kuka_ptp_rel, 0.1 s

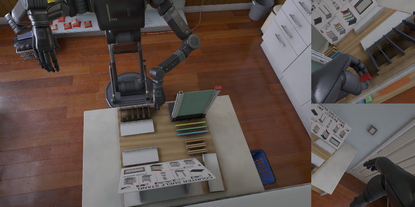R joints 102 52 -56 98 -104 105 -140, 472 -282 1316, 0 0 -100, 100 0 0, 96, tips 15 -12 123, 21 106 124, 4 106 125, -13 107 122, -28 104 102. L joints 48 38 -71 98 24 -66 64, 505 157 853, 1 0 -100, -100 0 -1, 15, tips 15 -32 124, 24 -62 125, 6 -61 125, -10 -40 58, -21 -41 53. Torso joints 376. Base. Camera 1096 19 1981, -47 11 -88, 15 99 4

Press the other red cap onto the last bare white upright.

L: PTP_REL {A1 0.63, A2 0.27, A3 0.44, A4 0.85, A5 0.83, A6 -1.00, A7 -0.37}
L: GRIP(0.1)
L: SET_ring({ring_x -0.9, ring_y -1.0, ring_z -1.3})
